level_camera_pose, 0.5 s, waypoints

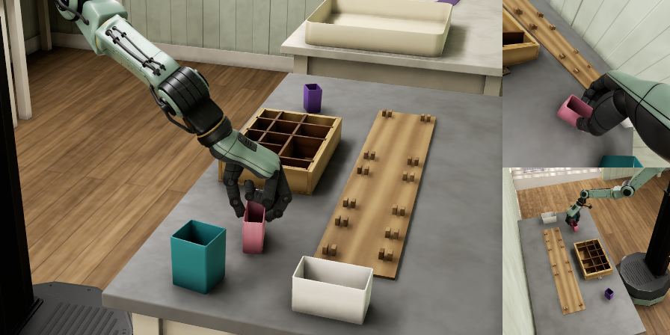R 19 685 1280, 0 100 0, 100 0 -7, 33, tips 20 32 148, 30 84 150, 8 84 150, -14 49 75. Base. Camera 748, 1 42 91, 100 -2 0
R505671570500600500600500493033t500500500i500500500m500500500r500500500 B500500500

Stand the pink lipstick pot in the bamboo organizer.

R505663573501600498600499492018t501515496i499491498m499492497r500501495
